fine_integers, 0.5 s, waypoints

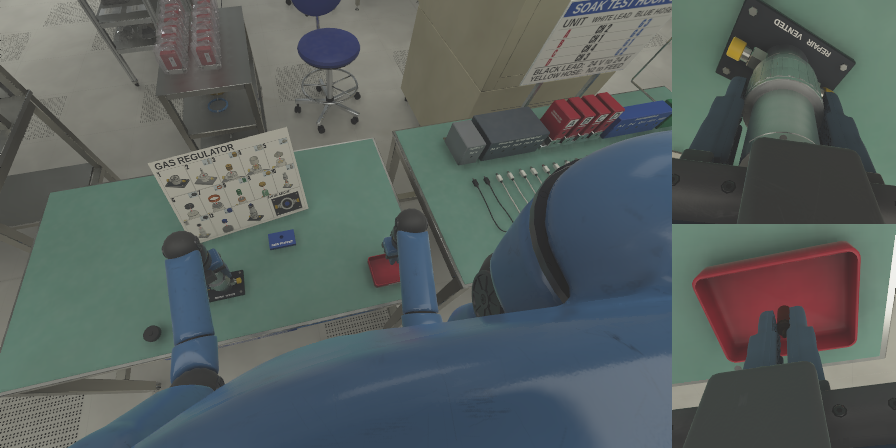R 342 -329 71, 0 1 -100, -17 -99 0, 11. L 488 194 81, 0 -1 -100, -17 98 0, 57. Base. Camera 91 -26 916, 45 -19 -87, -39 -92 0
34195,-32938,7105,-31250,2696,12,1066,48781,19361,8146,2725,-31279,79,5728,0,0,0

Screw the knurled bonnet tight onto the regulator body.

34210,-32905,7119,-31247,2692,-1,0,48851,19436,8142,2681,-31282,79,6829,4,-10,-1
